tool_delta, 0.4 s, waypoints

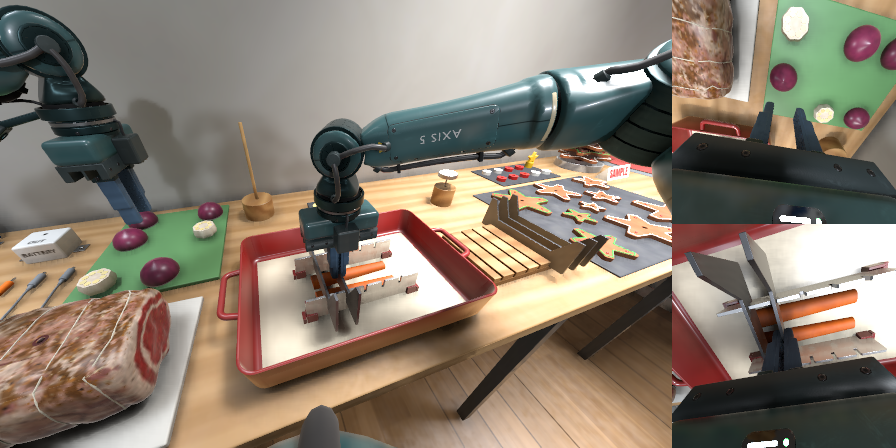R 3 288 280, -1 100 0, 95 1 31, 3. L -324 187 313, 0 100 0, -29 0 96, 29. Base. Head -3 34. Camera 338, 0 56 83, 100 0 0

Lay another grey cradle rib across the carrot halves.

R500500502500500500513 L500500500 B500500500
